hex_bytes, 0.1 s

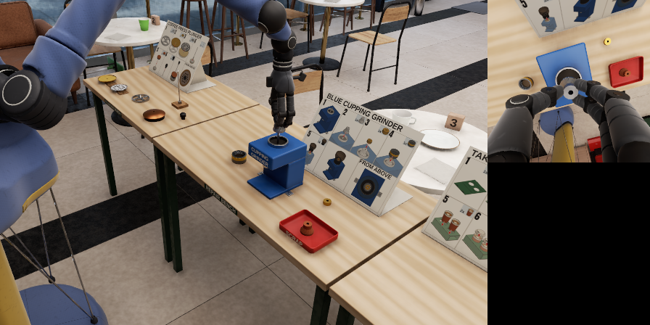R 133 646 1287, 1 100 -4, 31 -4 -95, 15, tips 0 -19 176, 15 19 178, -15 17 178. Base. Camera 1683, 1 53 84, 100 -2 0

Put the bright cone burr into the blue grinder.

7FD7F0822800800800FF8800800800800800800800800800800800800
